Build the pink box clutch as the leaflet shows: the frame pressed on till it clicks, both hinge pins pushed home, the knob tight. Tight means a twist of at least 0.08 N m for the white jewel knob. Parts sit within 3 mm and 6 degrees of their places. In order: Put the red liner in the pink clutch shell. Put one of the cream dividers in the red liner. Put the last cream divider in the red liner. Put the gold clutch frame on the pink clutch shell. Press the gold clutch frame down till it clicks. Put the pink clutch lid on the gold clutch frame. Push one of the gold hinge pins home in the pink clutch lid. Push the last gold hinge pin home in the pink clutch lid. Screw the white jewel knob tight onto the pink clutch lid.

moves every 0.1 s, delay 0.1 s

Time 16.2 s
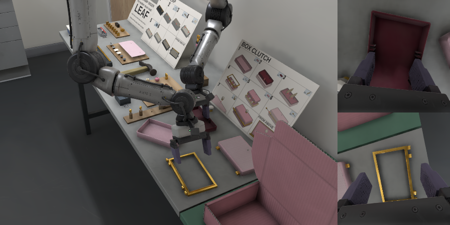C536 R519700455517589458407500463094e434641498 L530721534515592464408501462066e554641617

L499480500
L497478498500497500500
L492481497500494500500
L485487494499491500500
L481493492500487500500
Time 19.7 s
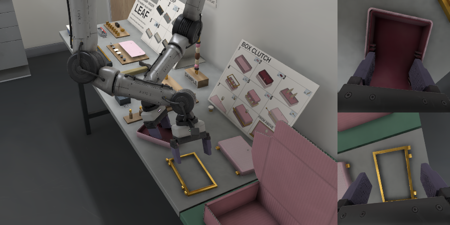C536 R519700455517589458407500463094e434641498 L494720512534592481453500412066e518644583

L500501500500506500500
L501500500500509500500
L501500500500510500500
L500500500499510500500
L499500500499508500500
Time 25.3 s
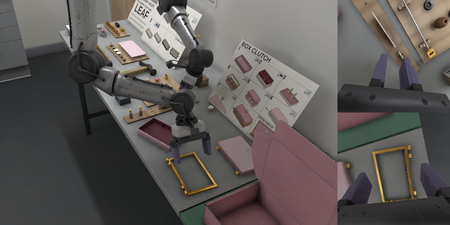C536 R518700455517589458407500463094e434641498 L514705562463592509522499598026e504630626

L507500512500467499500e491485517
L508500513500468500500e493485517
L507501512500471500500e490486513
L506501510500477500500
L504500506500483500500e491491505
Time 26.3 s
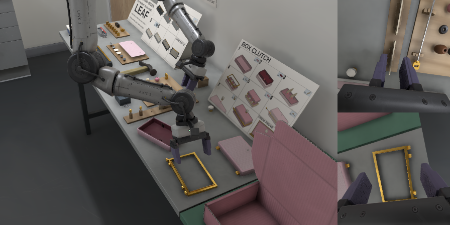C536 R518700455517589458407500463094e434641498 L519706570467593483453499588026e497620637

L500503499
L500506498500500501500
L501510497500501501500
L501514497
L501516498501501500500
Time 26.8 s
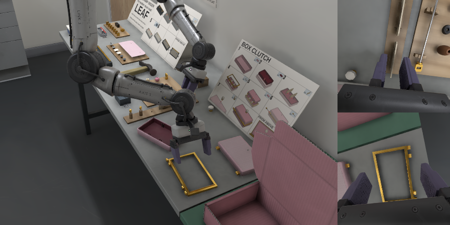C536 R518700456517589458407500463094e434641498 L520709569466593484454499589026e499621635

L500516500501500500500
L501514500
L501511500
L500507500
L500504501
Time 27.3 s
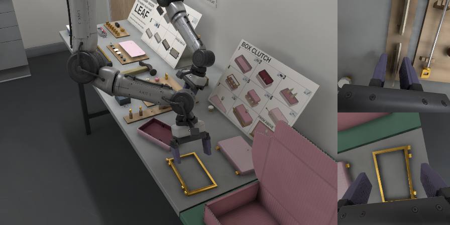C536 R518700455517589458407500463094e434641498 L520716569466593484454498589026e501625632

L500502500
hold
hold
L500500500500500500474
hold
hold
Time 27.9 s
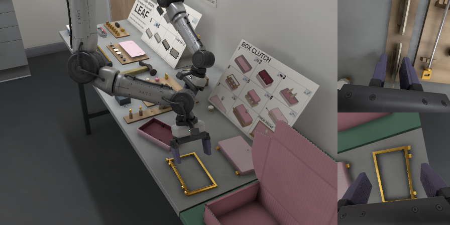C536 R518700455517589458407500463094e434641498 L520717569466593484454498589026e501625632

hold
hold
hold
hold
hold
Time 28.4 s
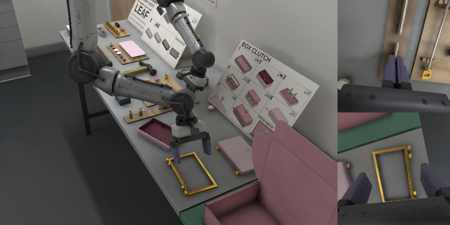C536 R518700455517589458407500463094e434641498 L520717569466593484454498589001e501625632

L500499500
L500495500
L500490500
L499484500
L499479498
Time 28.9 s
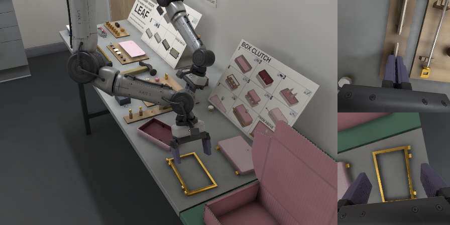C536 R518700455517589458407500463094e434641498 L520715569466593484454498589002e501625633

L496479490500498500500e499496505
L493483480500496500500e502501501
L488491468500494500500e503507492
L484497458499492500500e508514485
L483501451499491500500e507517478
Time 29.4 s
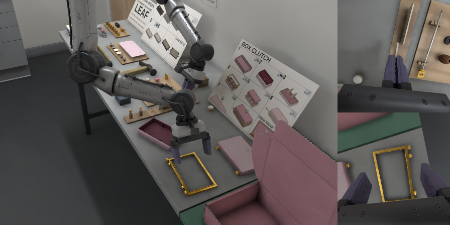C536 R519700456517589458407500463094e434641498 L517706561467593483449498586001e500624633

L482504449499491500500e508519473
L481504447499490500500e512520471
L481504448499490500500e513520469
L482504449500490500500e509518466
L481504449500490500500e511517463
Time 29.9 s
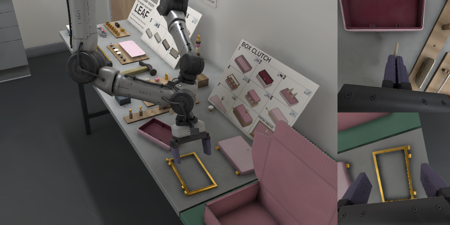C536 R518700455517589458407500463094e434641498 L507708533471593476435499576001e505634619

L482503452499491500500e516516465
L486503458499492500500e513512467
L490502469500494500500e510508474
L492501480500496500500e509506483
L497501491e507504492
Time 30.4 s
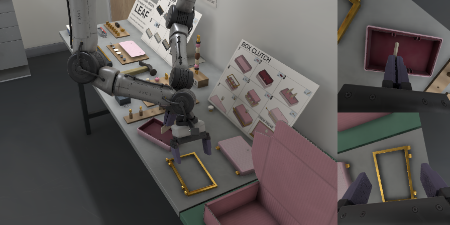C536 R518700455517589458407500463094e434641498 L498709510475593472424499565001e511641601

hold
hold
hold
L499501500499501500500
L499502500498501499500
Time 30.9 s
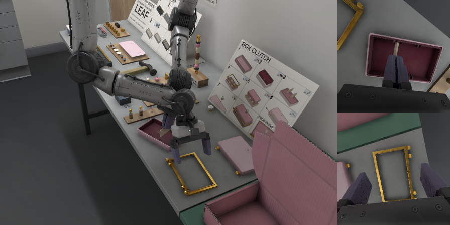C536 R518700455517589458407500463094e434641498 L497710507476593471423500564001e513642599

L499503501498502498500
L498505501498503498500
L498507501498502499500
L499508500498501499500
L500508500
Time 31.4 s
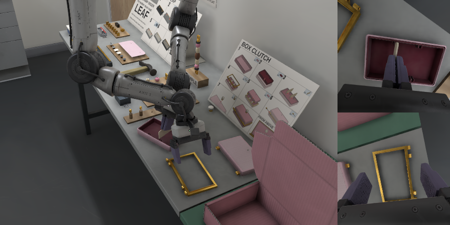C536 R518700455517589458407500463094e434641498 L497712508477592468425504566001e513642599

L500509500
L500512500
L500515501
L500516501
L500517501
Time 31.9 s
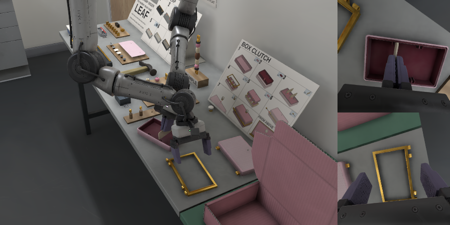C536 R519700456517589458407500463094e434641498 L497713507478592468425505566001e513642599

hold
L500517501500501500500
L500516502
hold
hold
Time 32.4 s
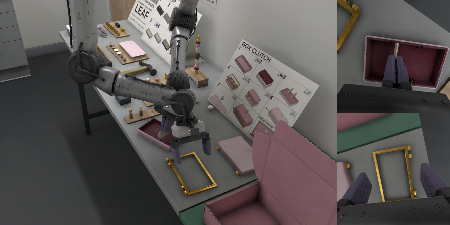C536 R519700455517589458407500463094e434641498 L496714507477592467425505566001e513642599

L500513502
L500506502
L499498501503499499500
L500493500503499500500
L501488499502498501500
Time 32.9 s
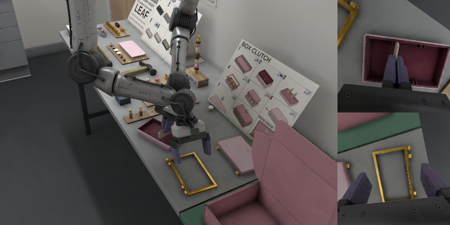C536 R518700455517589458407500463094e434641498 L497714508477592468425504566001e514643599

L501488498502498502500e500499501
L500492499502498502500
L501495499502498502500
hold
hold
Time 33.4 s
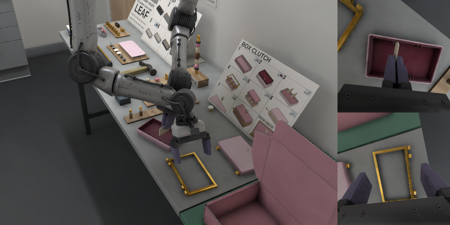C536 R518700455517589458407500463094e434641498 L497710507475592470423500564001e513642599

hold
L500501499
L500502499501500499500
L500504499502500499500
L500507500503499499500
L500508500502499499500e504501495
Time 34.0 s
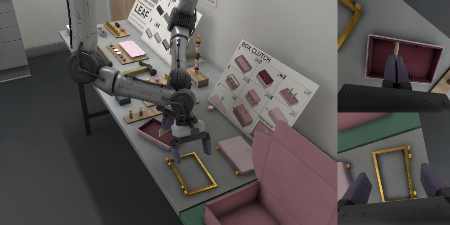C536 R518700455517589458407500463094e434641498 L497711507476593472423499564001e512642598

L500508500501500499500e509503495
L501509500e511504496
L500509500e509503496
L500509500e506502497
L500508500e503501497
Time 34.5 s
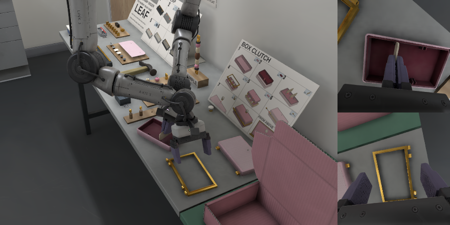C536 R518700456517589458407500463094e434641498 L497716507477594474423499563001e516643595

L500506500e502501498
L500503500
hold
hold
L500502500500500500515
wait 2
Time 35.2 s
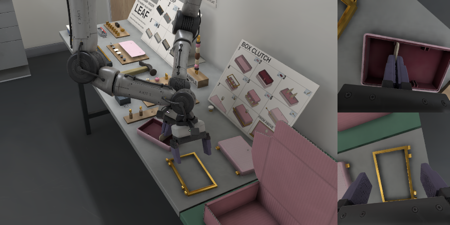C536 R519700456517589458407500463094e434641498 L497718507477594474423499563001e517644594

hold
hold
hold
L500498500
L500495500
L500490500
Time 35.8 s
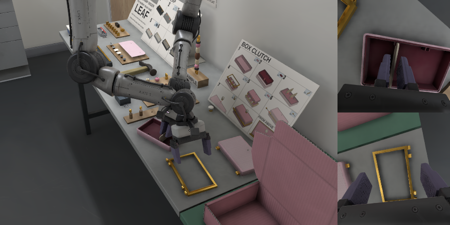C536 R518700455517589458407500463094e434641498 L497718507477594474423499563016e517644594

L500486500
R497499499500499500465 L500483501
R492497497 L500482500
R483495493 L499484499
R474492488 L499488499
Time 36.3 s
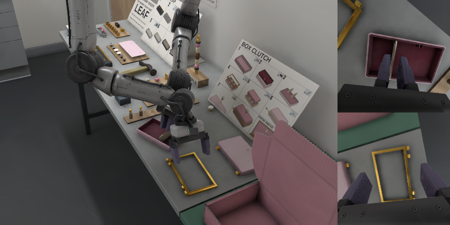C536 R517699455517589458407500462089e433641498 L497710507477594474423499563016e515643597

R470492487 L499493504500501500510e503500505
R471493488 L500497512500502500500
R482498495 L501498523500505500500
R496505502e498502505 L500497535499508501500
R512513511 L501498546499510501500
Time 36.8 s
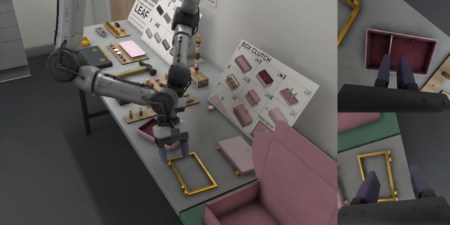C536 R504696449517589458407500462059e420638495 L497706512476594474425499566016e517643602

R525519519 L502499553499512500500e521492544
R529521521500500501500 L501499555499513501500e525489544
R529520519 L501500556499513501500e526486543
R523516516 L501501553499512501500e525485539
R516511511 L500501549499511501500e524485534
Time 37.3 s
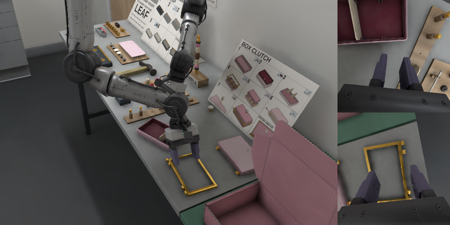C536 R515705458517589458407500462059e432641501 L497705539470593478441500581026e528637625

R508506506 L500500539500509501500
R504502502 L500501527500507501500
L500501515500504501500
hold
L500500501
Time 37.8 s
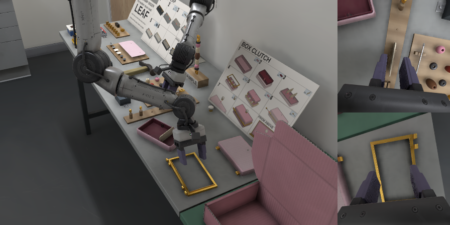C536 R520708461517589458407500462059e437642503 L498706558465592482454500589026e537631638

hold
hold
L500503500
L500507499
L500511499
L501514499
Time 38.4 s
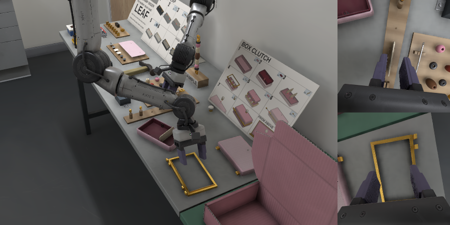C536 R520708461517589458407500462059e437642503 L498707558465592483454499589026e537632637

L501516500501500500500
L500516500
L500514500
L500510500
L500507500
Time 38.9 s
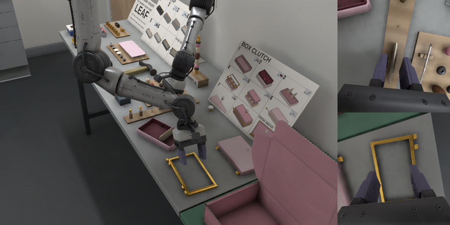C536 R520708461517589458407500462059e437642503 L498715558465592483454499589026e536634634

L500504500
hold
hold
L500500500500500500474
hold
hold
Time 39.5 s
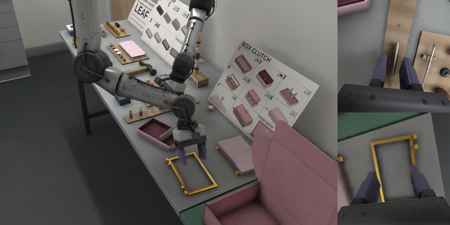C536 R520708461517589458407500462059e437642503 L498717558465592483454499589026e536634633

hold
hold
hold
hold
L500497500
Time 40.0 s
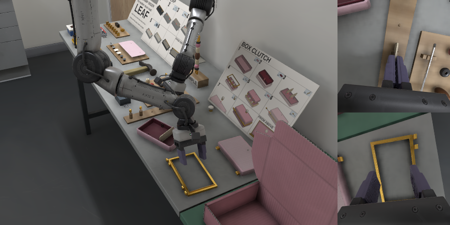C536 R520708461517589458407500462059e437642503 L498717558465592483454499589001e536634633

L500492500
L500485500e504497506
L500481499
L499480494500499500500
L496482488500497500500
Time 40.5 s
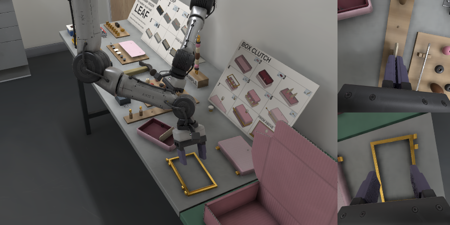C536 R520708461517589458407500462059e437642503 L498711557465592483454499589001e537633635

L493489478500494500500
L491496468500491500500
L489501459499488500500
L488504455499487500500e471511468
L487505454500487500500e472510465
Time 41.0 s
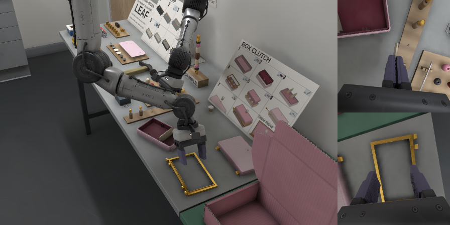C536 R520708461517589458407500462059e437642503 L494706544468592478443499582001e526636629

L488505454500487499500e471508463
L488505457499488499500
L489504463499490500500
L493503473500492500500
L496502482500495500500
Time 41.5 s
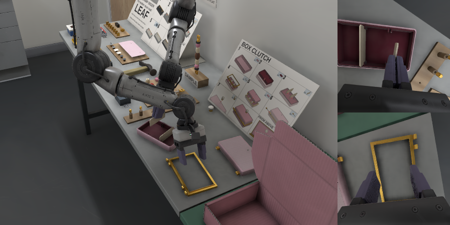C536 R519708461517589458407500462059e437642503 L487709520474592471426500567001e512640610

L498501492
L500500498500499500500
hold
hold
L499501500
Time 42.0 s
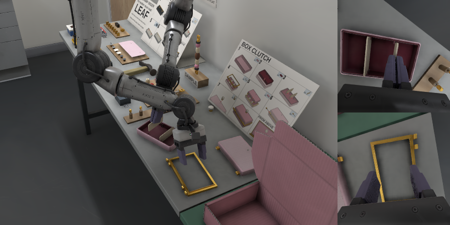C536 R520708461517589458407500462059e437642503 L486710516475592470422500563001e509640606

L499502500
L500503500
L500504499
L500506499
L499508500
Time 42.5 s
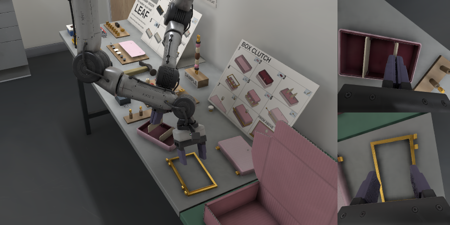C536 R520708461517589458407500462059e437642503 L486711515475592470423500563001e509640605

L500509500
L500508500
L500508500
L500507500
L500506501
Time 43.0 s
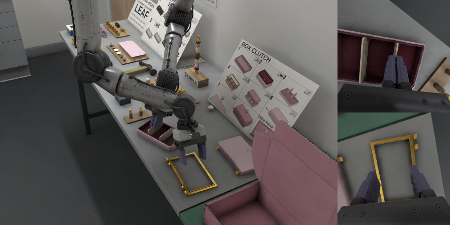C536 R520708461517589458407500462059e437642503 L486716515475592470423500563001e509640603

L500503500e505502499
L500502500e505502499
Le502501500
hold
hold
L500500500
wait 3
L500500500500500500515
hold
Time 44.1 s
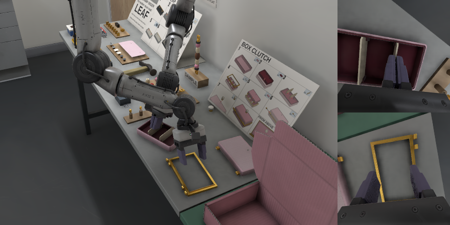C536 R520708461517589458407500462059e437642503 L486717516475592470423500563001e510641603

hold
hold
hold
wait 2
L500498500
L500495500
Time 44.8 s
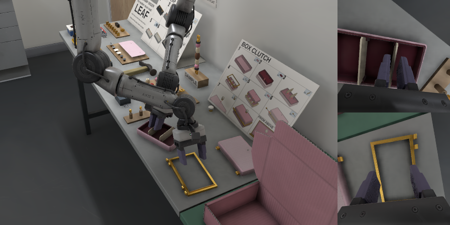C536 R520708461517589458407500462059e437642503 L486717516475592470423500563016e510641603

L500490500
L500485500
L499482501
L499482501
L500486500
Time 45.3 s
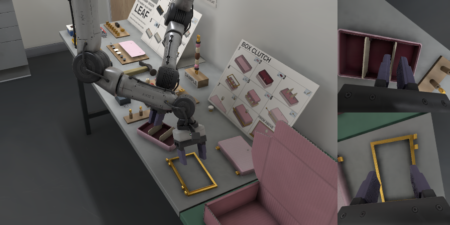C536 R520708461517589458407500462059e437642503 L486711516475592470423500563016e509640605

L501490499500501500508
L506494500500504500500e510503501
L513496501501508499500e520507500
L526496502502515498500
L536493502502523497500
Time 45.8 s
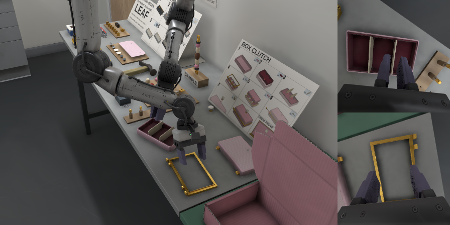C536 R520708461517589458407500462059e437642503 L489706516474592472427500568020e512641607

L546492502503528495500
L551491503503531494500
R500503500 L554490503503533494500e564506485
R500507500 L555491503502534494500
R500512501 L554494498502533494500
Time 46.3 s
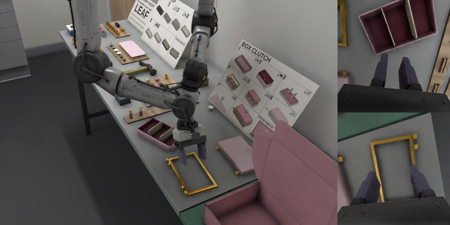C536 R519709461517589458407500462059e437642503 L513701518473596491470501595024e540646602

R500517500 L551497493501533494500
R500519500 L548501483500533494500
R501519500 L546505476499533494500
R499517500 L544508470498533494500
R499513500 L543509468497533494500
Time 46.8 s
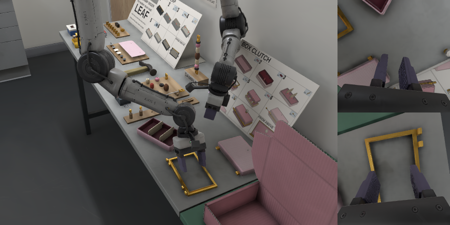C536 R520717461517589458407500462059e441643503 L540700511484599505532500595024e567643588

R500509500 L543510466496533495500
R500506500500500500511 L542510465495533495500
L539510467495531496500
L536509471496528496500
L527506478497521497500
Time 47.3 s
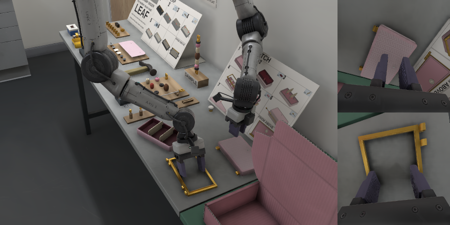C536 R520722461517589458407500462059e443642504 L563706493496600504580501559024e580636569

L518503485497514498500e509491486
L509502493498508499500
L504501498
hold
hold
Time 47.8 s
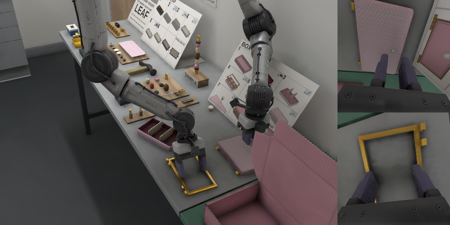C536 R520722461517589458407500462068e444642504 L572708486500600500592500538024e584632562

R500497500
R500493500
R499486500
R499480500
R498477503500499500500
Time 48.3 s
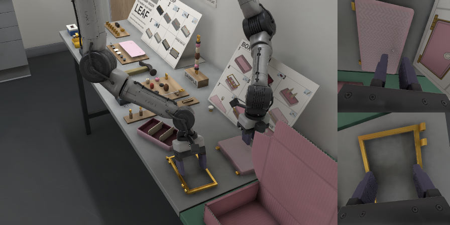C536 R520719461517589458407500462068e442642503 L571708486500600500592500539024e584632562

R496478508500498500500
R491483518500495500500
R486490528500492500500
R481497537500489500500e468502514
R478500542500488500500e466501516
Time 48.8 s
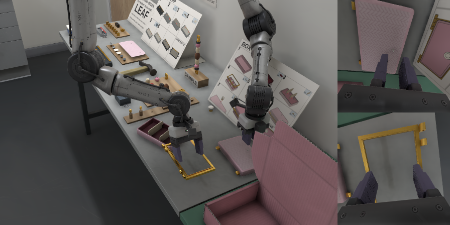C536 R516709469520589459410500456068e431643505 L571708486500600500592500539024e584632562

R477502545500487500500e466499515
R477502545500487500500e467497513
R477502545500487500500e469496513
R477502545500487500500e470495513
R478502542500488500500
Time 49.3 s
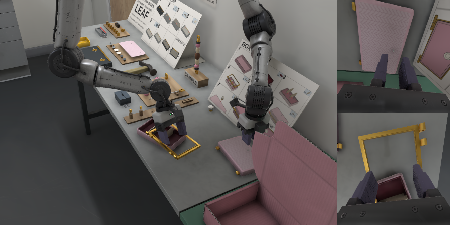C536 R504709492529589465423500436068e413642513 L571708486500600500592500539024e584632562

R480502538500489500500
R485502529500491500500
R490501520500494500500
R495500510500497500500
hold
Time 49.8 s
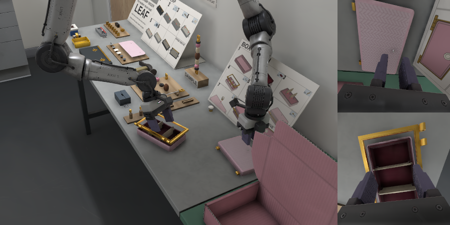C536 R494710510535589470436499423068e402640517 L571708486500600500592500539024e584632562

hold
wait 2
R500501500
R500502500
R501504500
R501505500
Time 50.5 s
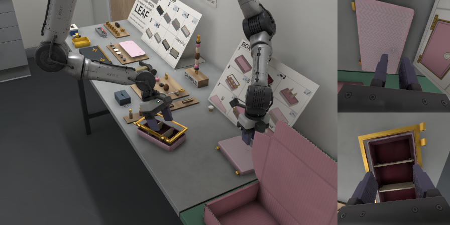C536 R494711511535589471437499422068e402639517 L571708486500600500592500539024e584632562

R500506500
R500506501
R500506501
R500506500
R500506500
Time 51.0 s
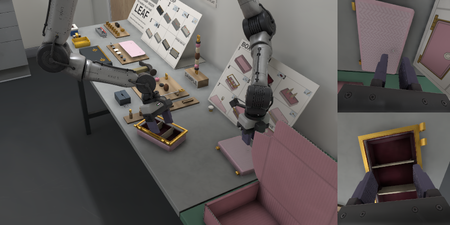C536 R494714511535589471437500422068e403640518 L571708486500600500592500539024e584632562

R500504500
R500503500
R500503500
hold
R500500500
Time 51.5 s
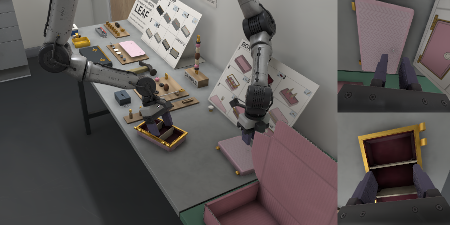C536 R494716511535589471437499422068e404640518 L571708486500600500592500539024e584632562

hold
hold
R500500500500500500492
hold
hold
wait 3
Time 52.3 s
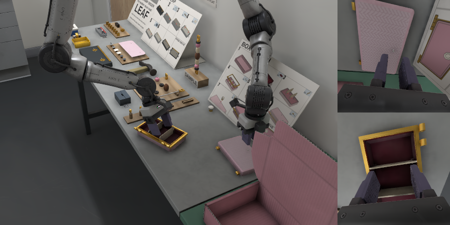C536 R494716511535589471437500422060e404640518 L571708486500600500592500539024e584632562

hold
R501499499
R502497498
R503495497
R504495496
R504496496
R504497497500500500527
